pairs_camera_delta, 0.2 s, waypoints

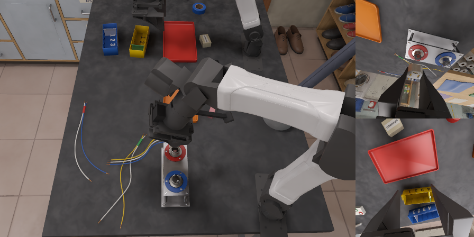R -51 -340 1004, -1 54 84, -4 84 -54, 75. L -6 52 724, -42 48 77, 4 86 -51, 31. Camera 771, 4 -55 -84

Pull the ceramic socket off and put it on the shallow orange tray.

L: position x=-39 y=-17 z=-27 rotation rx=-2.1 ry=-6.1 rz=+4.7 grip=-10
